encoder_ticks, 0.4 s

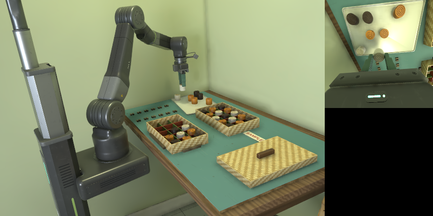R joints -28 42 67 0 71 45, 599 211 136, 0 0 -100, -29 -96 0, 34. Torso joints 426. Base. Camera -274 -1042 554, 47 81 -34, 84 -53 -10
1731,2521,2810,2048,2861,2559,34,426,0,0,2048

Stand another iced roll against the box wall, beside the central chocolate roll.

1765,2397,3016,2048,2781,2525,34,426,0,0,2048
